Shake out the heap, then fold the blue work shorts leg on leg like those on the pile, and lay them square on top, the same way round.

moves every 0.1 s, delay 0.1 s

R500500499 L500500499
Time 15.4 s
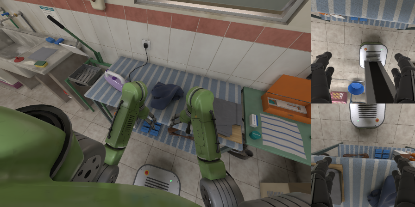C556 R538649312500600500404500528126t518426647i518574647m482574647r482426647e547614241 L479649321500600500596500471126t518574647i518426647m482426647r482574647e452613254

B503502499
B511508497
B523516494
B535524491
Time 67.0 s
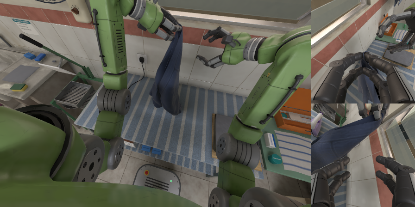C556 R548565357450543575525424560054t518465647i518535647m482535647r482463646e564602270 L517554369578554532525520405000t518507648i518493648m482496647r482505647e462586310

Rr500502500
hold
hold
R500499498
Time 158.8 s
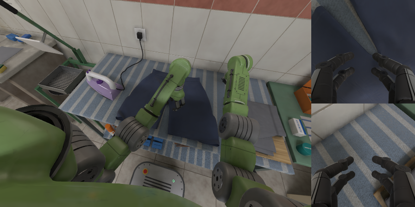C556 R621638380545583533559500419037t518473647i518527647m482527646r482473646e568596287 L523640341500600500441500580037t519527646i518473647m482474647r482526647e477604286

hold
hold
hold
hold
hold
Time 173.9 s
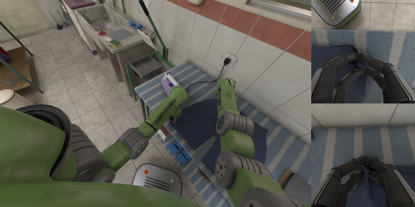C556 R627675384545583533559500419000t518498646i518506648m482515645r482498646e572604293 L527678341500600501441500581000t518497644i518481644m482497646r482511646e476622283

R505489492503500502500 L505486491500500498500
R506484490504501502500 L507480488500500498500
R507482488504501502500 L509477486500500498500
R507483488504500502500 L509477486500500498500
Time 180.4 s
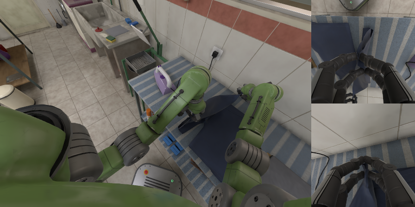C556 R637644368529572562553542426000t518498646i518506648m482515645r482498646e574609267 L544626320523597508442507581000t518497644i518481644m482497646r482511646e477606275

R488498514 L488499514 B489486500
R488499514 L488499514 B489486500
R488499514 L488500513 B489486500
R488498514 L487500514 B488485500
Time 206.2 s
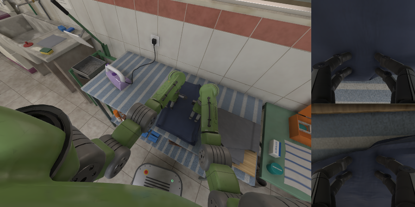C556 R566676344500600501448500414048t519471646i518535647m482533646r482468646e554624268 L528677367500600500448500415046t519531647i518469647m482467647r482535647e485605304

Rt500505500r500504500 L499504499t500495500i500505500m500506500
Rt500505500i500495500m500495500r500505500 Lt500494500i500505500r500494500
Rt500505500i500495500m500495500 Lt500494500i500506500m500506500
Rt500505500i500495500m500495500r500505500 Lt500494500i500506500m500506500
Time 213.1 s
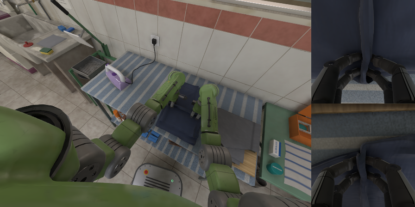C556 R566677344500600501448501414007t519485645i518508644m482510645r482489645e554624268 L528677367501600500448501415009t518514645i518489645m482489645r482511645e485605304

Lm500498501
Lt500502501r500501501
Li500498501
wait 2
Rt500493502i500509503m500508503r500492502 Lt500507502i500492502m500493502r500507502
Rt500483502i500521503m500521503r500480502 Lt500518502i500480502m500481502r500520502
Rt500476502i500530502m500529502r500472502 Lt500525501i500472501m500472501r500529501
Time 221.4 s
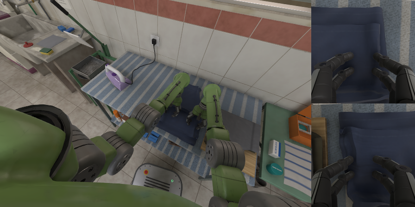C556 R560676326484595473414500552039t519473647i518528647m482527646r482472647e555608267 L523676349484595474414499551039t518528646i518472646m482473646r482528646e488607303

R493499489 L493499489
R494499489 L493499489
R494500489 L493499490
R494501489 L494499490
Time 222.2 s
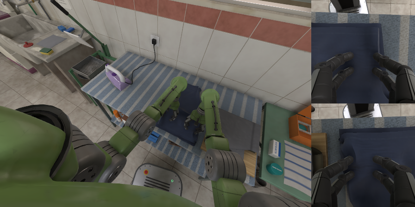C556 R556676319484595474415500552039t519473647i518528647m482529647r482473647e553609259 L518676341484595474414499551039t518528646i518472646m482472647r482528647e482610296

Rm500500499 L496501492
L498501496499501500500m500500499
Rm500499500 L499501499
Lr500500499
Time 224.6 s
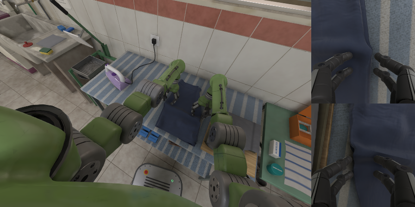C556 R570673343482596478407491535044t519470647i518530647m482530647r482469647e562607282 L523673373489596473415504552045t518531646i518469646m482469646r482531646e492594324

hold
hold
hold
L499499498
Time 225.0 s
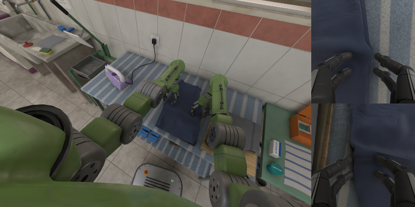C556 R571673344482596479407490535044t519470647i518530647m482530647r482469647e562607282 L523674373489596474415504552045t518531646i518469646m482469646r482531646e492594324

L499499498501500500500
R500501498500500499500 L499500497502500500500
R500503498500500498500 L498502496503500500500
R500505497500500497500 L498503497504500500500
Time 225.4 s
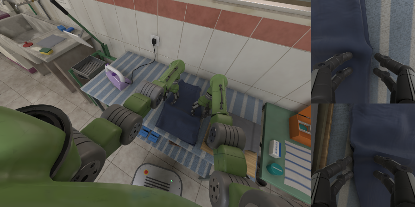C556 R571673344483596479407491535044t519470647i518530647m482530647r482469647e562607282 L523674373489596475415504552045t518531646i518469646m482469646r482531646e492595323

R500504497500500497500 L498503497504500500500
R500504498501500497500 L499502497503500501500
R500502499501500498500 L499501498502500501500
L499500499
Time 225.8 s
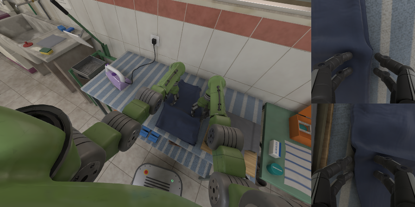C556 R571675343486597479406494535044t519470647i518530647m482530647r482469647e561609281 L523675373488597480415501552045t518531646i518469646m482469646r482531646e491600320

hold
hold
hold
R500500500501500499500 L500499499501500499500
R500500501502500498500 L500499499502500498500
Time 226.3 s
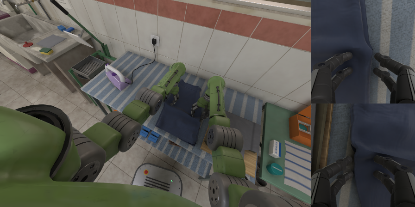C556 R571676343487597479406495535044t519470647i518530647m482531647r482469647e561609281 L523676373488597481415500552045t518531646i518469646m482469646r482531646e491601319

R500500502503500498500m500500499 L501500500503500498500
R501500503504500497500 L501500501504500498500
R501500504505500497500 L502500502505500497500
R501500504505500497500 L501501501505500496500
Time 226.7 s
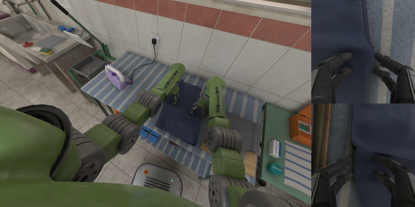C556 R572676345490598483406496535044t519470647i518530647m482530646r482469647e560611280 L524676374491598484415500552045t518531646i518469646m482469646r482531646e490603318

R500500502506501497500 L500500501505500496500
R499501501506501498500m500500501 L500500500504500496500
R499501500506500498500 L500500500504500496500
R500501501506500498500 L500500500504499496500
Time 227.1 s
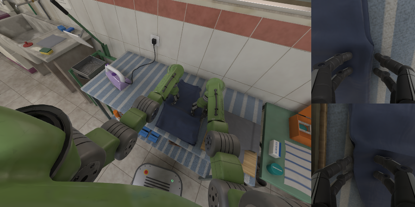C556 R572676346493599491406497535044t519470647i518530647m482530646r482469647e559614276 L524676375496599491415501552045t518531646i518469646m482469646r482531646e487608314

R500501501506500498500 L500500500504499496500m500501501r500499501
R499501501506500498500 L500500499503500496500
R499501500505500498500 L500501499503500497500
R499501500504500499500 L500501499502500498500
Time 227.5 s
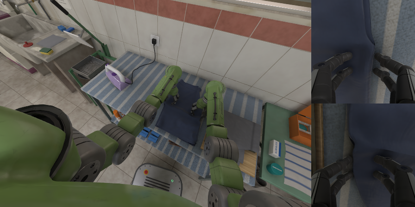C556 R572677347496600499406496534044t519470647i518530647m482530647r482469647e558617272 L525677375502600496415504552045t518531646i518469646m482470647r482531647e485612311

Ri500501500m500501501 Lm500499499
L500499500501500499500
Rm500502500
Rm500502500
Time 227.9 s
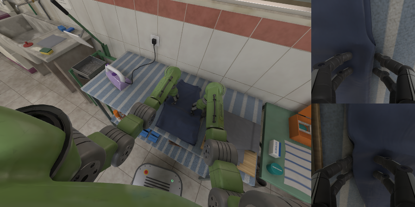C556 R572677348497600503406496534044t519470647i518530646m482530647r482469647e557618271 L525677375504600498415504552045t518531646i518469646m482470646r482530647e484614310

L499500499
L499501499
R500502499m500502500 L499503499
R500503499i500502500 L499504499
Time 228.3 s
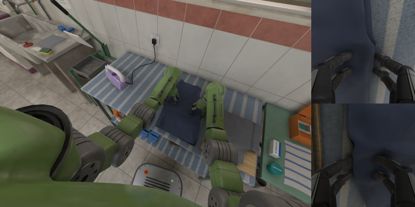C556 R572677348497600503406496534044t519470647i518530646m482530647r482469647e557618270 L525677375504600498415504552045t518531646i518469646m482469646r482530647e484614310

L500504499
R499503499 L499504499m500500501
Li500500501
Ri500501501 L499504499
Ri500502501
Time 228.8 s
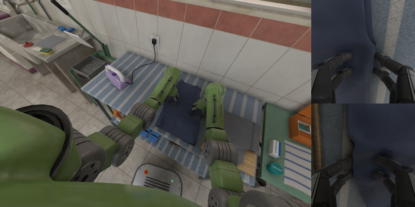C556 R572677348496600503406496534044t519470647i518530646m482530646r482469647e558618271 L525678376505600498415505552045t518531646i518470646m482470646r482530647e484614310

Lr500500499
Ri500502502
Rt500503500i500499501m500499501r500503500 Lt500498501i500502501m500502501r500497500
Rt500506500i500496501m500496501r500505500 Lt500496500i500504500m500505500r500496500
Ri500495500m500496500 Lt500495500i500505500
Rt500506500m500495500r500505500 Lt500494500m500505500r500495500
Rt500506500i500495500m500494500r500505500 Lt500495500m500505500r500495500
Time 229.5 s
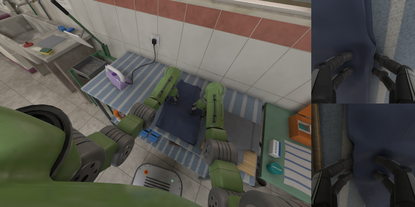C556 R572677348496600503406495534038t519474647i518528647m482528647r482473647e558618271 L526678376505600498415505552040t518528647i518471646m482471647r482527646e484614311

R501504499t500506500r500505500 Lt500495500i500505500m500505500
Rt500506500i500495500m500494500r500505500 Lt500494500m500506500r500495500
Rt500506500i500495500m500494500r500505500 Lr500495500
Rt500506500m500494500r500505500 Lt500494500i500505500m500501500
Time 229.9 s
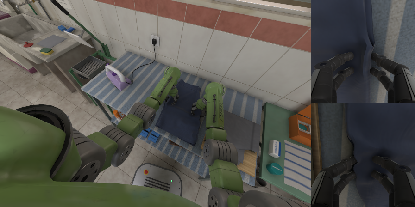C556 R572677349496600503406495534029t519481647i518527647m482525647r482478647e558618271 L526677376505600498415505552033t518522647i518473646m482473647r482523646e484614311

Rt500506499i500495500m500493499r500505500 L498504499t500494499r500495500
Rt500506499i500495500m500493499r500505500 Lt500494499r500495500
Rt500506500i500495500m500496499r500505500 Lt500494500i500501500r500495500
R501504498i500495500m500498499r500505500 Lt500494500r500494500
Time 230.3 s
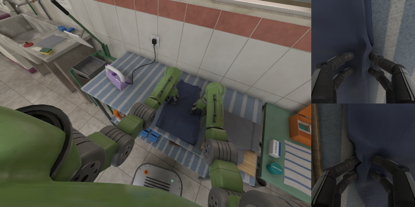C556 R572677349496600504406495534021t519487647i518525647m482523647r482484647e558618271 L526677376505600498415505552028t518517647i518473647m482472647r482519647e484614310

Rt500505500i500499500r500505500 Lt500499500i500501500r500494500
Rt500506500r500505500 Li500501500m500501500r500493500
Rt500507499r500505500 Lt500500499r500493499
Rt500507499i500499500r500505500 Lr500492499
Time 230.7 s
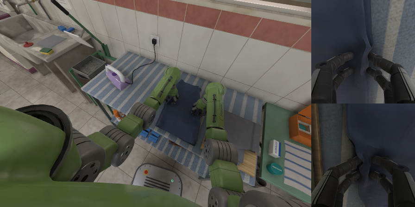C556 R573677348496600503406495534017t519492647i518525647m482522647r482489647e558618271 L525677376505600498415505552028t518517648i518472647m482471647r482515648e484614310

Rt500507499i500499500m500499500r500506500 Lr500492499
Ri500499500r500506500 Lr500492499
Rt500502499r500506500 Lr500492499
Rt500507497i500492498m500492498r500508496 Lr500492499
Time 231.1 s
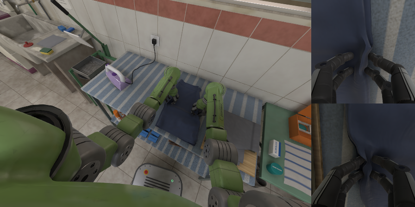C556 R573677348496600503406496534013t519497648i518526647m482522647r482495647e558618271 L525677376505600498415505552028t518517647i518472647m482471647r482510648e484614310

Rt500518490i500474491m500475490r500523486 Lr500491499
Rt500527482i500460480m500461479r500534473 Lt500492497i500509497m500510497r500488494
Rt500528479i500459477m500459475r500534471 Lt500481491i500527490m500528490r500473483
Rt499526481i500462479m500460476r500534472 Lt500472484i500541480m500542480r500462470
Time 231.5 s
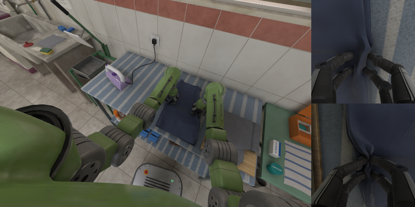C556 R572677348496600503406495534000t519503645i518519644m482518645r482502644e558618271 L525677376505600498415505552026t518515647i518473646m482471647r482505648e484614310

Lt500475485i500538480m500544478r500465471
R501503498 Lt500481489i500531483r500470476
L497504500
R501504498
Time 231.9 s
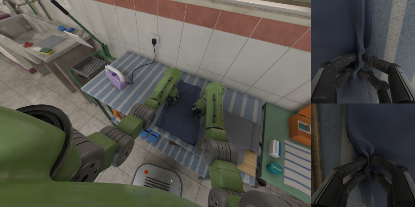C556 R572677348496600503406495534000t519504645i518519644m482518645r482502644e557618271 L526678376505600498415505552001t518503642i518486642m482477645r482494641e484614310

Lt500481488i500532482m500541479r500470476
hold
hold
L497505500r500470475
hold
L497504500
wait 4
R501503498
hold
hold
R501502498 L497503500
R501500498 L497501500
R501496499 L497497500
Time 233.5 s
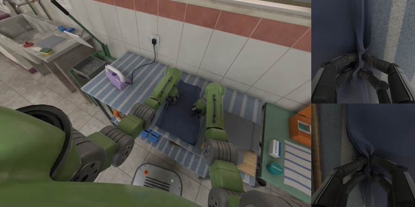C556 R572677348496600503406495534000t519504645i518519644m482518645r482502644e558618271 L526678376505600498415505552001t518502642i518486643m482477645r482494642e484614310

R500493499 L497494500
R500491498 L498491499
R500490498 L498490499m500541478
R500490498 L498489498
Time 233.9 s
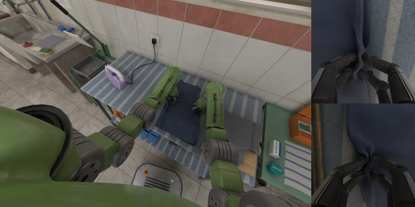C556 R572675348496600503406496534000t519504645i518519644m482518645r482502644e557617270 L525676375505600498415505552001t518502642i518486643m482477645r482494642e483614309

R500491498 L498490499
R500492498 L499492499
R500494499 L499494500
R500496499
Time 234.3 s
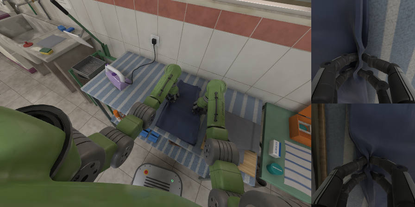C556 R572672348497600503406496534000t519504645i518519644m482518645r482502644e557616270 L525672375504600498415505552001t518502642i518486643m482477645r482494642e484613309

hold
L498498499
hold
Rt500510491
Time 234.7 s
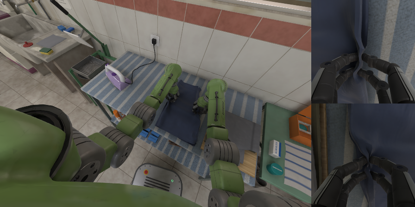C556 R572671348497600503406496534000t519504645i518519644m482518645r482502644e557616270 L525672375504600498415505552001t518502642i518486643m482477645r482494642e484612309

Rt500487500
hold
Rt499484501 Li500533482
Rt500482501 Lt500481488
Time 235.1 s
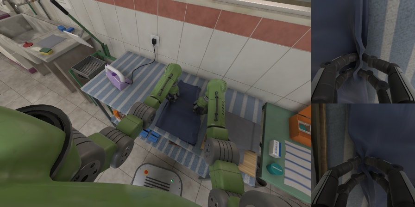C556 R572671348496600503406496534000t519489646i518505640m482518645r482502644e557616271 L526672375505600498415505552001t518502642i518485643m482477645r482494642e484612309

Rt500482500
Rt500483500 Lt500480487i500533481m500542478r500469474
hold
hold
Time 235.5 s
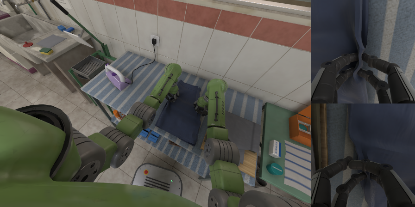C556 R572671348497600503406496534000t519468647i518482624m482518645r482502644e557616270 L525672375504600498415505552001t518503642i518486643m482477645r482494642e484612309

Rt500499500 Lr500468474
Lm500542477
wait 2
Ri500510509 Lr500468473
Ri500512511
Ri500513510
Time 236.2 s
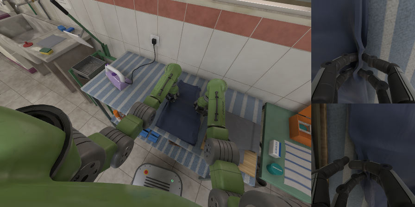C556 R572671348497600503406496534005t518464647i518485628m482518645r482502644e557616271 L525672375504600498415504552001t518503642i518486643m482477646r482494643e484612309

Ri500514509
Ri500515509
Ri500515508
Ri500516507
